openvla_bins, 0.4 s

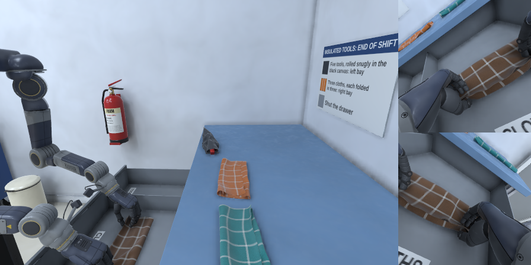R -305 418 652, 5 91 41, 99 0 -12, 18, tips 15 30 125, 21 64 125, 4 64 126, -13 64 121, -27 65 109. L -285 359 834, 2 98 18, -99 0 11, 19, tips 15 -30 124, 21 -64 125, 4 -64 125, -13 -64 121, -27 -66 109. Base. Camera 1282, -4 -95 -30

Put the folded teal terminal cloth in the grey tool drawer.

124 128 128 128 128 128 80 128 124 128 128 131 128 128 132 128 128 131 128 127 132 128 123 128 128 128 128 128 84 128 132 128 128 124 128 128 124 128 128 124 128 128 124 128 128 128 128
